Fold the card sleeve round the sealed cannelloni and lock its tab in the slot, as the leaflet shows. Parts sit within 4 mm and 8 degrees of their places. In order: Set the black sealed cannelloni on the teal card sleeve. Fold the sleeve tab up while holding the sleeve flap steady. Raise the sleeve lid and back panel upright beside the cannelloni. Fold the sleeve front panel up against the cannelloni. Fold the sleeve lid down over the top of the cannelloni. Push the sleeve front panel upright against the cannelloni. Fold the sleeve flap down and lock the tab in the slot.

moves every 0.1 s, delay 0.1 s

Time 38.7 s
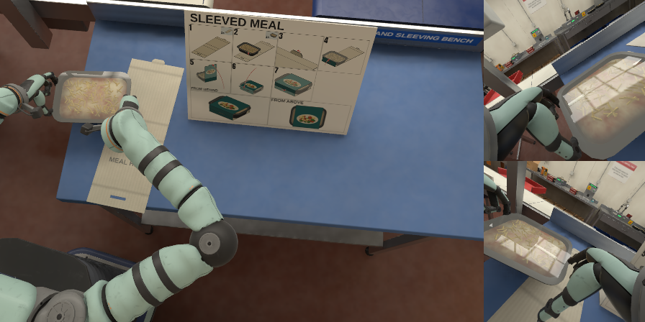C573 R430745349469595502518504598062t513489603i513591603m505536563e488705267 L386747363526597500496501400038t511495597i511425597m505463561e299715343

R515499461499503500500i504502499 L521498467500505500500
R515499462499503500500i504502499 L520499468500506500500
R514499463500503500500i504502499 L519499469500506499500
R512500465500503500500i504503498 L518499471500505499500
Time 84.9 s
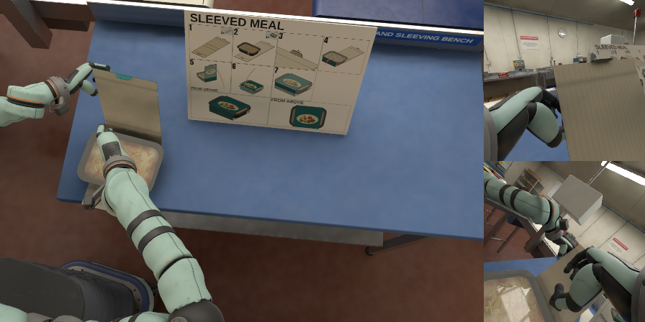C573 R427729328480591536471459587014t514521591i514558592m505536562e482678233 L422738369573568501477526406000t514467590i516458591m505463557e316737329

hold
hold
B499500500
B497500500
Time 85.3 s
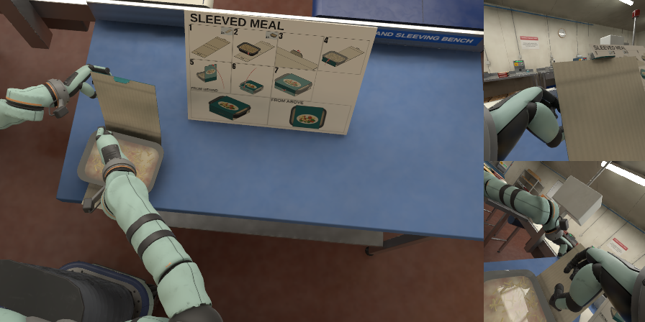C573 R427729326480591536471459587014t514521591i514558592m505536562e482678232 L422738368573568501477526406000t514467590i516458591m505463557e316737328

B496500500
B494500500
B493500500
B492499500
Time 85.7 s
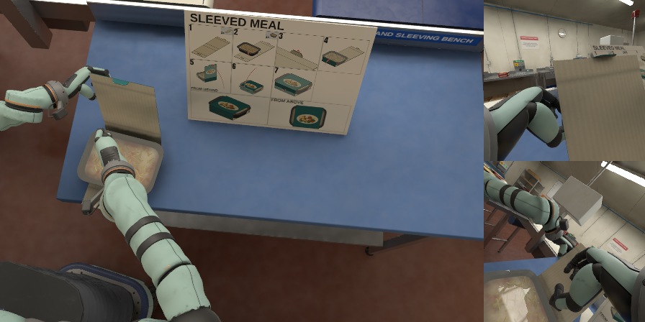C573 R426729325480591536471459587014t514521591i514558592m505536562e482678230 L422738367573568501477526406000t514467590i516458591m505463557e315737326

B491499500
B490499500
B490500500
B490500500
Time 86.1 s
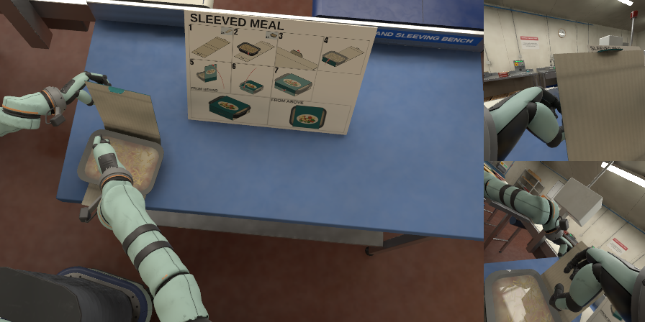C573 R425729321480591536471459587014t514521591i514558592m505536562e481678226 L421738363573568501477525406000t514467590i516458591m505463557e315737322

B490499499
B491499500
B491499500
B492499500
